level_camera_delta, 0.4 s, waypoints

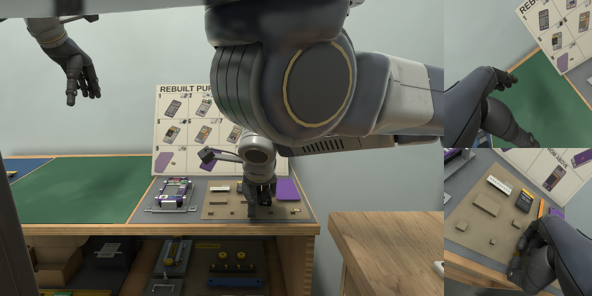R 59 358 606, -1 100 -1, 13 1 99, 5, tips 18 33 106, 18 61 108, 7 44 74, -10 40 66, -21 39 59. L -328 91 699, 0 100 0, -5 0 -100, 96, tips 15 12 123, 21 -106 124, 4 -106 125, -13 -107 122, -28 -104 102. Base. Camera 362, -1 31 95, 100 3 0

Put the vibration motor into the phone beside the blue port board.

R500500500500500500495t500504500i501496500m500500500r500500500l500500500 L500500500500500500500 B500500500
